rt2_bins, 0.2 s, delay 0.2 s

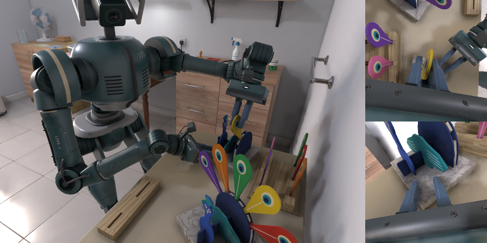R 417 119 34, 39 83 -40, 90 -43 0, 28. L 500 120 181, 5 -42 -91, -100 -9 -1, 16. Base. Camera 797 -423 506, -61 63 -47, 71 70 1

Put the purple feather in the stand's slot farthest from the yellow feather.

0 128 128 128 128 128 128 191 127 133 137 128 128 128 204 128 128 128
